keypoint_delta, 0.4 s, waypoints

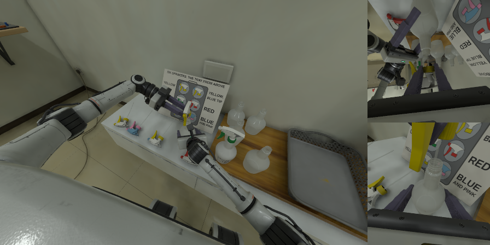R 20 552 425, -13 56 82, 99 0 16, 88. L 14 404 423, 85 43 -29, 31 4 95, 32. Base. Camera 996, 0 74 67, 100 0 0

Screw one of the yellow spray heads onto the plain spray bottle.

R500500500506501501494501499 L500514500498500491504501509 B500500500
